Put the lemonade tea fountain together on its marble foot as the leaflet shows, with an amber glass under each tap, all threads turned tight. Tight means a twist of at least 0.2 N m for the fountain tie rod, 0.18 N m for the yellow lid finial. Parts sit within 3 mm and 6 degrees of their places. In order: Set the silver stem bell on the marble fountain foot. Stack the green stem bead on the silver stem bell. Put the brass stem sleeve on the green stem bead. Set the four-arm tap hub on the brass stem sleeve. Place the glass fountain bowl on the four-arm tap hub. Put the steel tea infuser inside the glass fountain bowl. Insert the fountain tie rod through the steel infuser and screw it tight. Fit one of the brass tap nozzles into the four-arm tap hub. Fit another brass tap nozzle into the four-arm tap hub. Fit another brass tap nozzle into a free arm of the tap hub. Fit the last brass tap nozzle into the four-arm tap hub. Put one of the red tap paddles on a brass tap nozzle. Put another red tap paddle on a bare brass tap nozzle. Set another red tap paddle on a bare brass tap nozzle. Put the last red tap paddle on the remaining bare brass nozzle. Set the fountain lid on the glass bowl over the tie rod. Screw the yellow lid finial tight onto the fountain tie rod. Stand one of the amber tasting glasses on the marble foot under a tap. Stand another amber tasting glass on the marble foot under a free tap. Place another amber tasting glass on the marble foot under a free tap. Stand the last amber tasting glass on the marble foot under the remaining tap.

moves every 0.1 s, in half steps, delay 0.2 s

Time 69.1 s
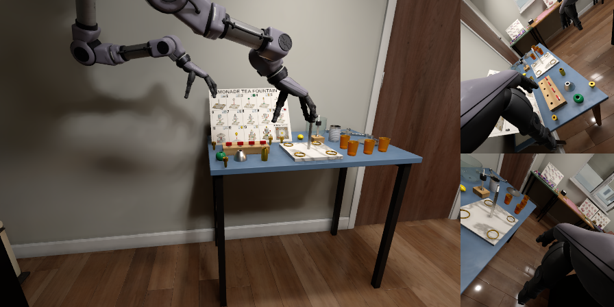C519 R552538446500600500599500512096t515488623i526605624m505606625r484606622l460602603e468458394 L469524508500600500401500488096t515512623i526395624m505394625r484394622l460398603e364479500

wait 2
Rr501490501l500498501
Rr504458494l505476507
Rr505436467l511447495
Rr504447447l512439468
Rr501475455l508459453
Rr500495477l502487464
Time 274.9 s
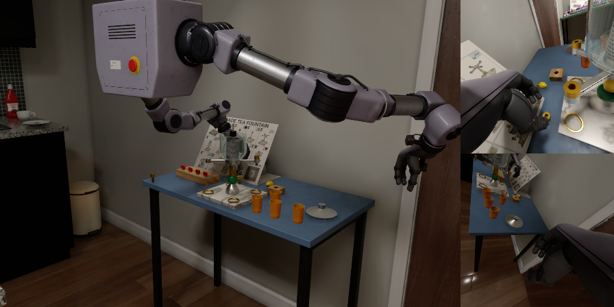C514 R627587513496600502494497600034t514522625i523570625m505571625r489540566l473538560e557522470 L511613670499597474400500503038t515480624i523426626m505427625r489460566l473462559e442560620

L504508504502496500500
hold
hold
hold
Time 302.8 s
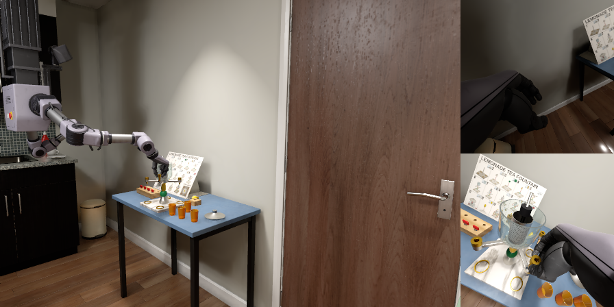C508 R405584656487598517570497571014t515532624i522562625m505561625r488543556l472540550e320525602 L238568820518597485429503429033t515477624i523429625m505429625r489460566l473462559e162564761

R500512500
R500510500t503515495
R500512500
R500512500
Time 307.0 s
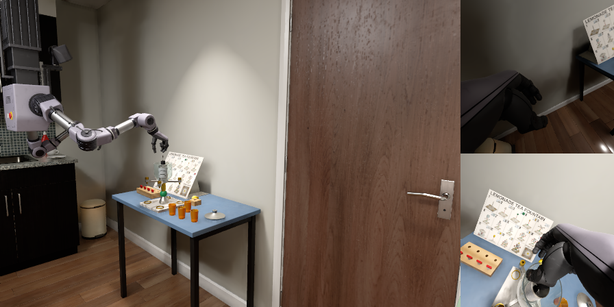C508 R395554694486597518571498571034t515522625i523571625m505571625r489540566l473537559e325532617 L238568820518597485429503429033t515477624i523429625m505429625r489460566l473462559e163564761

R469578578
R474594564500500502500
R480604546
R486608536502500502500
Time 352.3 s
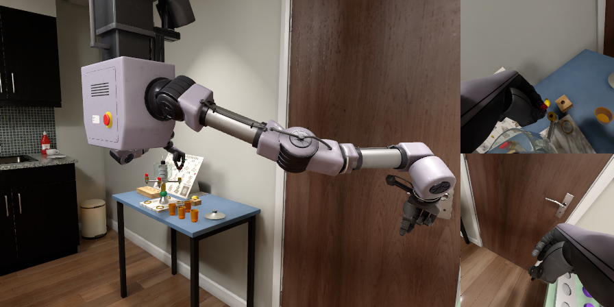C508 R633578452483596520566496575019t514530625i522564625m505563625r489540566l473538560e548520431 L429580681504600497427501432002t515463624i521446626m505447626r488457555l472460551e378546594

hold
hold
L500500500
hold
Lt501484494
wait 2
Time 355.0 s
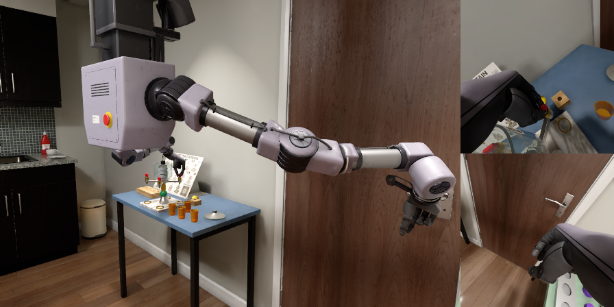C508 R633579452483596520566496575019t514530625i522564625m505563625r489540566l473538560e548520431 L429588682504600497424501435006t515466624i521444626m505445626r488457555l472460551e380547593

Lt500503500i500496500m500496500
L500498500t500507500i501492500m500491500r500501504l500501503
L500484500r500503506l500501504
L502468498t500503500r500502508l500501504
L508462494500502500500t500499500l500501505
L518464486500506500500r500500505
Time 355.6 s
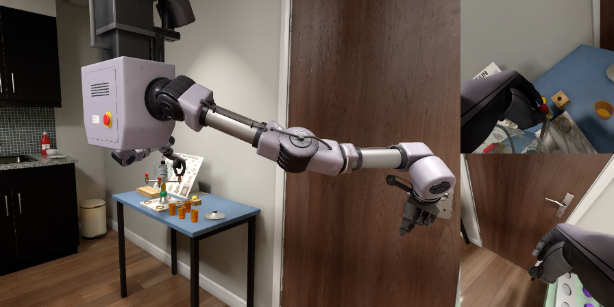C508 R633578452483596520566496575019t514530625i522564625m505563625r489540566l473538560e548520431 L429587682504600497424501435018t515471624i522438626m505438626r488459558l472461553e379547593

L536478472500512500500l500501504
L554496458500516500500
L566524448500520500500
L570544445502524502500
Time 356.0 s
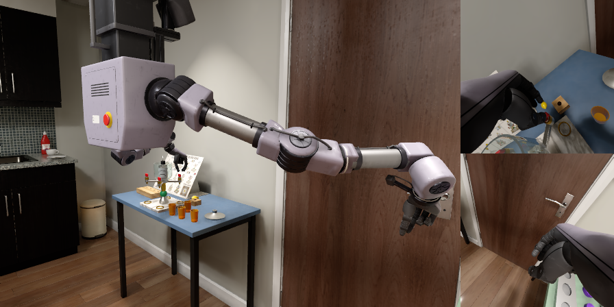C508 R633579452483596520566496575019t514530625i522564625m505563625r489540566l473538560e548520431 L433580679504600497421501438019t515470624i522436626m505436626r489460565l473462558e379546593

L572556443502526502500
L572560443502526500500
L574562441500528500500
L572562443500528502500
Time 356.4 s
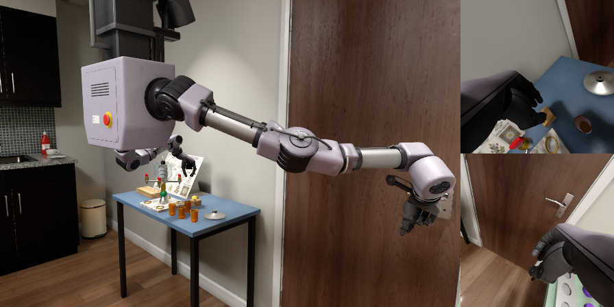C508 R633578452483596520566496575019t514530625i522564625m505563625r489540566l473538560e548520431 L447588667502600498412501452019t515470624i522436626m505436626r489460566l473462560e388553587

L572558445502526502500
L572560443502526500500
L572562441502526500500
L570560445502526500500
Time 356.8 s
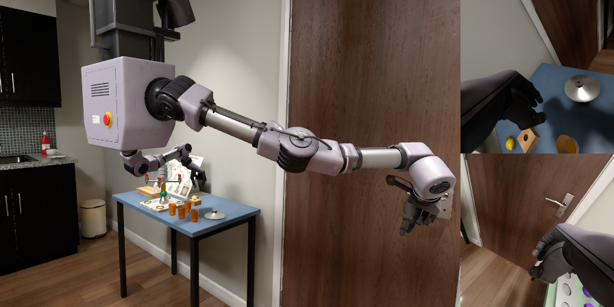C508 R633578452483596520566496575019t514530625i522564625m505563625r489540566l473538560e548520431 L462601656501600498405500470019t515470624i522436626m505436626r489460566l473462560e400558581

L570558445502526502500
L566554448502524502500
L552542460502518500500
L534528474500512500500
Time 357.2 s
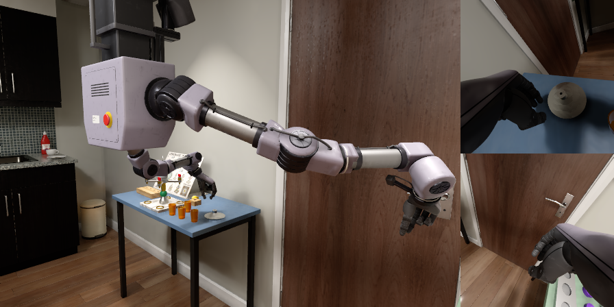C508 R633578452483596520566496575019t514530625i522564625m505563625r489540566l473538560e548520431 L477614643500600499401500489019t515470624i522436626m505436626r489460566l473462560e412559575

L516514488500506500500
hold
hold
hold
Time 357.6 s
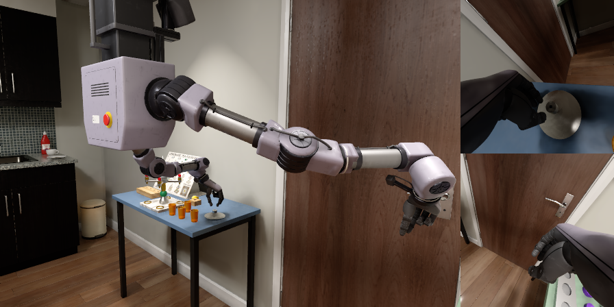C508 R633578452483596520566496575019t514530625i522564625m505563625r489540566l473538560e548520431 L485620637500600500400500499019t515470624i522436626m505436626r489460566l473462560e419557573

L500500500
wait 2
Lt500503500i500497500m500497500
Lt500506500i501494500m500494500
Lt500509500i501491500m500491500
L500502498t500510500i501490500m500490500
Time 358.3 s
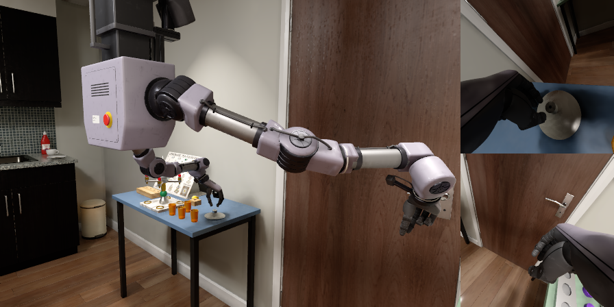C508 R633578452483596520566496575019t514530625i522564625m505563625r489540566l473538560e548520431 L485620637500600500400500499021t515471624i522435626m505435626r489460566l473462560e419557573

L502512488
L502524476
L502534478
L502534490
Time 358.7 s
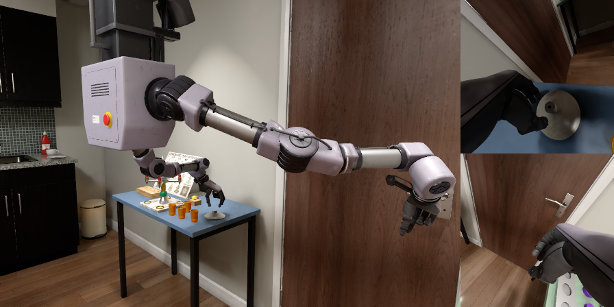C508 R633579452483596520566496575019t514530625i522564625m505563625r489540566l473538560e548520431 L485621636500600500400500499041t515481624i523425626m505425626r489460566l473462560e419558572

L500522500
hold
hold
hold
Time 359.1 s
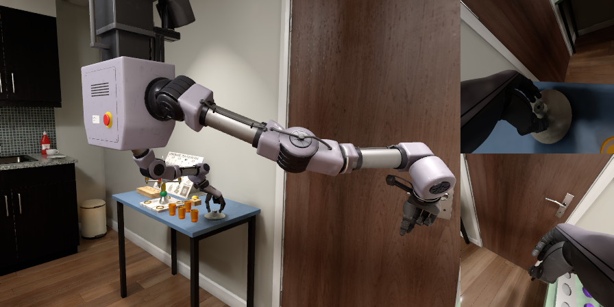C508 R633578452483596520566496575019t514530625i522564625m505563625r489540566l473538560e548520431 L485628633500600500400500499043t515482624i523424626m505424626r489460566l473462560e420558570

hold
Lt500497500i500503500m500503500
Lt500494500i499506500m500506500
Li499506500
Lt500495500i499507500m500506500
Lt500496500i499507500m500506500
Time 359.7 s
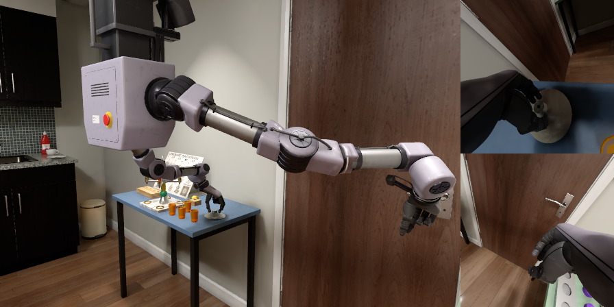C508 R633578452483596520566496575019t514530625i522564625m505563625r489540566l473538560e548520431 L485628633500600500400500499036t515479624i523428626m505428626r489460566l473462560e420558570

Lt500496500i499507500m500506500
Lt500496500i499507500m500506500
Lt500495500i500502499m500506499
Lt500495500m500506499
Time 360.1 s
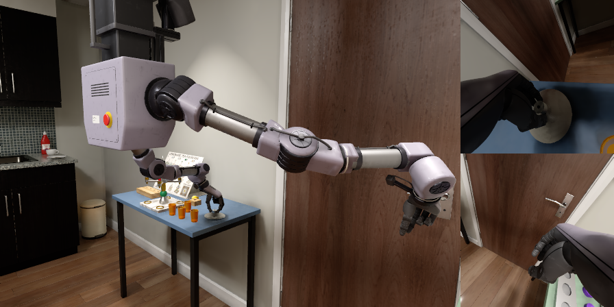C508 R633578452483596520566496575019t514530625i522564625m505563625r489540566l473538560e548520431 L485628633500600500400500499024t515474625i522435626m505435626r489460566l473462560e420558570

Lt500500499m500506499
Lt501498500i500502500m500501500
Lt501489497i499506499m500504498r500500499l500500499
Lt502479494i499510497m500507496r500500497l500500497
Lt502475491i499512496m500510495
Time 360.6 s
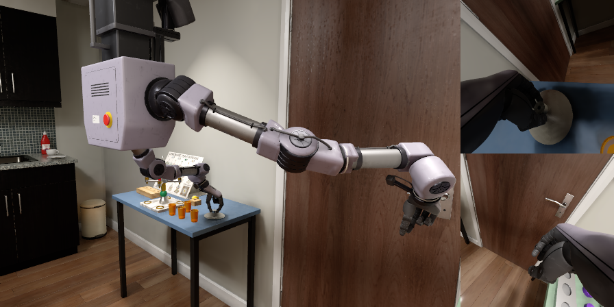C508 R633578452483596520566496575019t514530625i522564625m505563625r489540566l473538560e548520431 L485628633500600500400500499020t515473625i522436625m505440626r489460566l473462560e420558570

L502496500r500500497
L500480500t503477492i499512496r500500497l500500498
L498460500i499513496l500500498
L492436504r500500497l500500498
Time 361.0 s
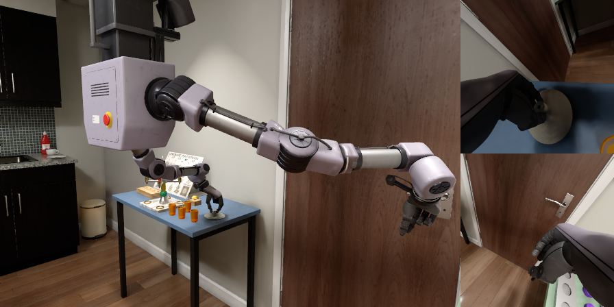C508 R633579452483596520566496575019t514530625i522564625m505563625r489540566l473538560e548520431 L485627633500600500400500499016t514470624i522437625m505440625r489460563l473462557e420558570

L482418510r500499497l500500498
L466410522
L452412530r500499497l500499498
L440418536
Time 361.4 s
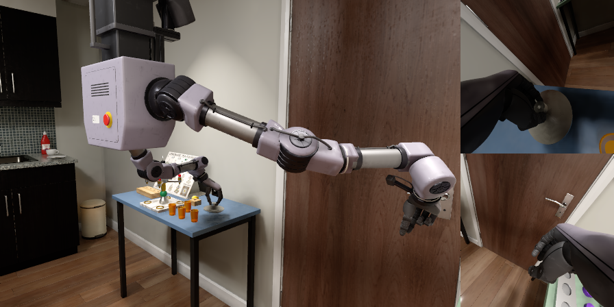C508 R633578452483596520566496575019t514530625i522564625m505563625r489540566l473538560e548520431 L484615634500600500400500499016t514470624i522437626m505440625r489460559l473462554e416560569

L432420540
L430426541r500499499l500499498
L430424543500500498500
L430424543
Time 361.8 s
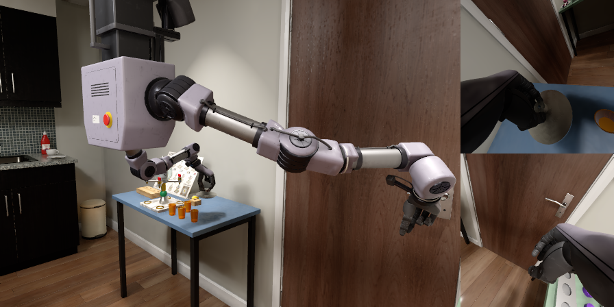C508 R633578452483596521566496575019t514530625i522564625m505563625r489540566l473538560e548520431 L472598641500600500400500499016t514470624i522437626m505440625r488459556l473461553e406560576

L430426541
L430424543
L430422543
L430424543
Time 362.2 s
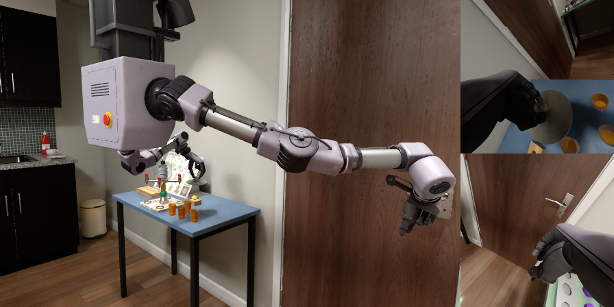C508 R633578452483596521566496575019t514530625i522564625m505563625r489540566l473538560e548520431 L457582650501600501400501499016t514470624i522437626m505440625r488458556l472460551e393555585

L430426541
L430424543500500498500
L430424543
L430424541
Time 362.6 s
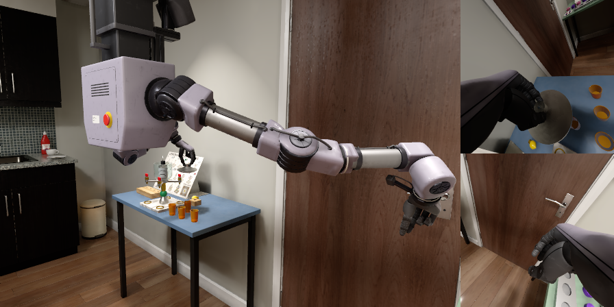C508 R633578452483596521566496575019t514530625i522564625m505563625r489540566l473538560e548520431 L443566659501600501400501499016t514470624i522437626m505440625r488458556l472460551e380544595

L430424541
L432428540
L430432543
L430452541500500500500
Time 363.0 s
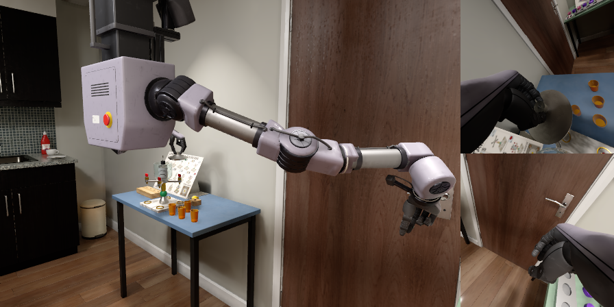C508 R633579452483596521566496575019t514530625i522564625m505563625r489540566l473538560e548520431 L428551667502600501400502499016t514470624i522437626m505440625r488458556l472460551e370532602

L434478538
L434506538
L438526536500500500500
L454534526
